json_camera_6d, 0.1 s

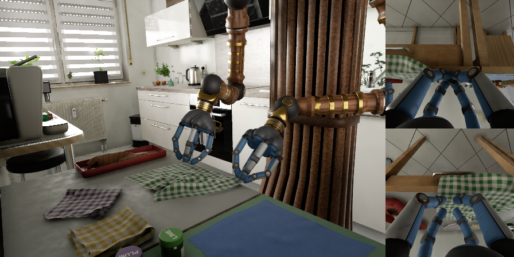R -21 105 950, -33 94 -8, -10 -12 -99, 30, tips 0 -25 179, 24 0 179, 0 25 179, -25 0 179. L 152 143 798, -58 76 -30, 81 56 -17, 6, tips 0 14 176, 10 2 175, -1 -11 176, -11 0 175. Base. Camera 1100, -5 -97 -22
{"right": {"position": [-0.021, 0.105, 0.950], "rotation": [0.940, 0.316, -0.128, -0.095, -0.118, -0.988], "gripper": 0.030, "thumb": [0.000, -0.025, 0.179], "index": [0.024, 0.000, 0.179], "middle": [0.000, 0.025, 0.179], "ring": [-0.025, 0.000, 0.179]}, "left": {"position": [0.152, 0.143, 0.798], "rotation": [-0.032, 0.343, 0.939, 0.813, 0.555, -0.175], "gripper": 0.006, "thumb": [0.000, 0.014, 0.176], "index": [0.010, 0.002, 0.175], "middle": [-0.001, -0.011, 0.176], "ring": [-0.011, 0.000, 0.175]}, "base": [0.000, 0.000, 0.000]}

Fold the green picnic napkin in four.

{"right": {"position": [-0.022, 0.110, 0.951], "rotation": [0.940, 0.316, -0.127, -0.094, -0.118, -0.989], "gripper": 0.030, "thumb": [0.000, -0.024, 0.179], "index": [0.025, 0.000, 0.179], "middle": [0.000, 0.025, 0.179], "ring": [-0.024, 0.000, 0.179]}, "left": {"position": [0.152, 0.143, 0.798], "rotation": [-0.032, 0.343, 0.939, 0.813, 0.555, -0.175], "gripper": 0.000, "thumb": [0.000, 0.007, 0.173], "index": [0.000, 0.000, 0.169], "middle": [0.000, 0.000, 0.169], "ring": [0.000, 0.000, 0.169]}, "base": [0.000, 0.000, 0.000]}
